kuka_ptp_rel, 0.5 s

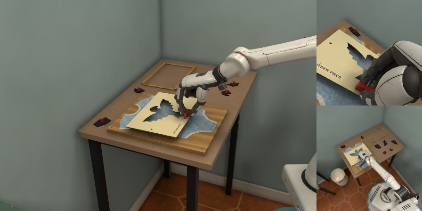R joints 21 -14 123 -14 26 4, 566 -181 66, 19 -7 -98, 88 -43 20, 6, tips 21 52 176, 33 79 178, 9 80 178, -14 61 79, -31 59 72. Torso joints 301. Base. Camera 651 978 745, 2 -87 -49, -100 -1 -3

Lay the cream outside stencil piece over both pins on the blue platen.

PTP_REL {A1 -0.30, A2 0.17, A3 0.46, A4 -1.45, A5 -0.95, A6 2.15}
GRIP(0.0)
